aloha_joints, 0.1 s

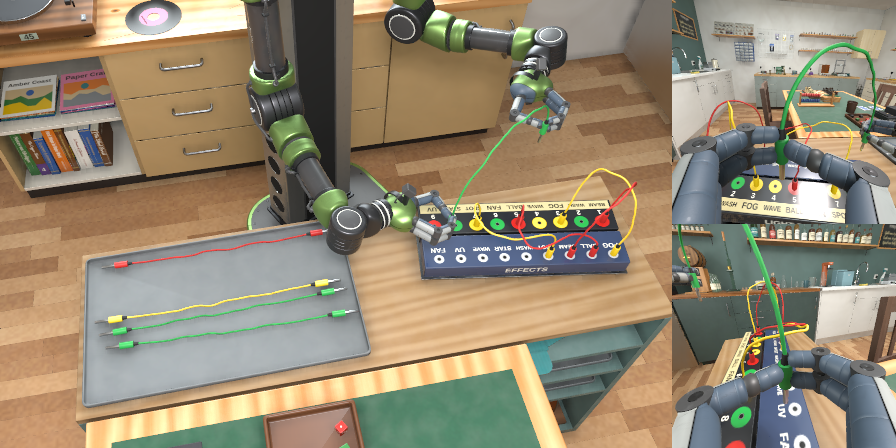R joints 12 -3 91 81 -99 -1, 527 -82 166, 67 73 -14, 74 -67 6, 4, tips 0 -9 125, 12 11 130, -12 12 130. L joints 25 -11 112 85 -99 11, 511 175 256, 84 -53 -9, -54 -84 -6, 4, tips 0 8 125, 12 -12 130, -12 -13 130. Torso joints 636. Base. Camera 1020 -772 1269, -47 36 -81, 61 79 0
[0.441, -0.192, 1.957, 1.490, -1.721, 0.195, 0.03, 0.000, 0.008, 0.125, 0.012, -0.012, 0.130, -0.012, -0.013, 0.130, 0.203, -0.060, 1.595, 1.418, -1.733, -0.020, 0.03, 0.000, -0.009, 0.125, 0.012, 0.011, 0.130, -0.012, 0.012, 0.130, 0.636, 0.000, 0.000, 0.000]

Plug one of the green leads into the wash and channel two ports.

[0.449, -0.179, 1.934, 1.490, -1.729, 0.185, 0.00, 0.000, -0.008, 0.113, 0.012, 0.004, 0.120, -0.012, 0.003, 0.120, 0.193, -0.049, 1.539, 1.407, -1.714, -0.071, 0.00, 0.000, 0.006, 0.114, 0.012, -0.005, 0.119, -0.012, -0.004, 0.119, 0.636, 0.000, 0.000, 0.000]
